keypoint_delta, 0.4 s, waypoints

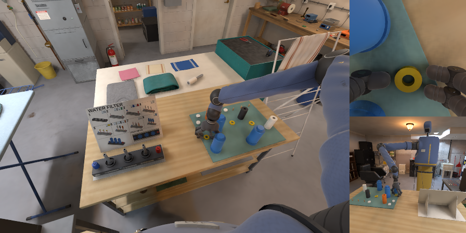R 220 866 578, 0 100 0, -98 0 20, 48, tips 0 -36 159, 15 34 160, -15 35 160. Head -9 48. Camera 879, 0 74 67, 100 0 0

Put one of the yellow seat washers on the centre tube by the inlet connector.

R500500499490500505508500500t500504500i500495500m500495500 E500500
